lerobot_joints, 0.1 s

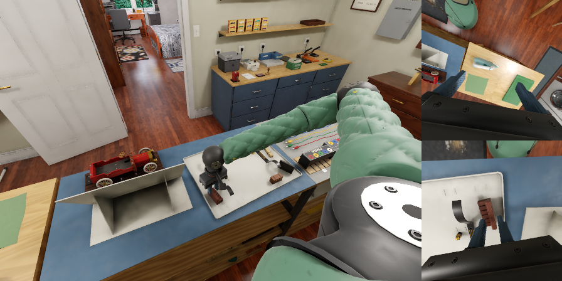R joints 75 67 -110 128 -117 68 -114, 515 -320 80, 0 0 -100, -2 100 0, 25. L joints 36 113 -17 113 116 -101 15, 469 650 656, 0 0 -100, 0 100 0, 110. Torso joints 882. Base. Head -34 41. Camera 129 -45 789, 62 -42 -66, -56 -83 0
{"right_j1.pos": 74.8, "right_j2.pos": 67.1, "right_j3.pos": -110.1, "right_j4.pos": 127.6, "right_j5.pos": -117.4, "right_j6.pos": 67.7, "right_j7.pos": -113.9, "right_grip.pos": 23, "left_j1.pos": 36.0, "left_j2.pos": 112.7, "left_j3.pos": -16.8, "left_j4.pos": 113.1, "left_j5.pos": 115.6, "left_j6.pos": -101.1, "left_j7.pos": 15.4, "left_grip.pos": 100, "t1.pos": 882.2, "forward.pos": 0.0, "left.pos": 0.0, "turn_left.pos": 0.0, "pan.pos": -33.8, "tilt.pos": 41.3}

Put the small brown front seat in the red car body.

{"right_j1.pos": 74.2, "right_j2.pos": 66.7, "right_j3.pos": -110.2, "right_j4.pos": 127.2, "right_j5.pos": -118.0, "right_j6.pos": 67.1, "right_j7.pos": -113.6, "right_grip.pos": 23, "left_j1.pos": 35.9, "left_j2.pos": 112.7, "left_j3.pos": -16.8, "left_j4.pos": 113.1, "left_j5.pos": 115.6, "left_j6.pos": -101.1, "left_j7.pos": 15.4, "left_grip.pos": 100, "t1.pos": 882.3, "forward.pos": 0.0, "left.pos": 0.0, "turn_left.pos": 0.0, "pan.pos": -33.8, "tilt.pos": 41.3}
